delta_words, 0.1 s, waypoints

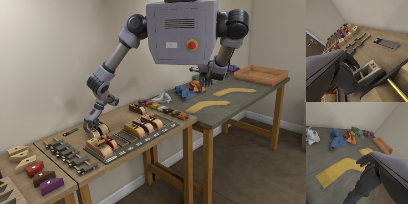R 311 681 1835, -6 100 -4, 38 6 92, 96, tips 15 -12 123, 26 105 124, 5 106 125, -16 106 122, -40 102 103. L -435 795 1521, 0 100 0, 79 0 62, 45, tips 15 -17 125, 23 -77 126, 5 -77 126, -11 -40 66, -27 -38 60. Base. Camera 1698, -2 39 92, 100 6 0

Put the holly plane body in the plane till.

R near 1 L down 12 ccw 1 close 1t500500500i500500499m500500499r500500499l500500500 B500500500
